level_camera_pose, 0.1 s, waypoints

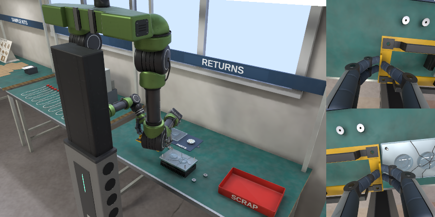R 9 962 1393, 1 100 -1, 77 -2 -64, 0, tips 0 -8 144, 12 7 146, -12 7 146. L -141 962 1518, 0 100 0, 77 -1 -64, 0, tips 0 7 144, 12 -8 146, -12 -8 146. Base. Camera 1862, 0 45 89, 100 0 0
R502740598501600499577498436000t500500500i500500500m500500500 L465741629500600500577499436000t500500500i500500500m500500500 B500500500

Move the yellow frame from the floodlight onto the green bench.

R494741605500600500577500436000t500518490i500484493m500484493 L457742636500600500577500436000t500482490i500516492m500515493
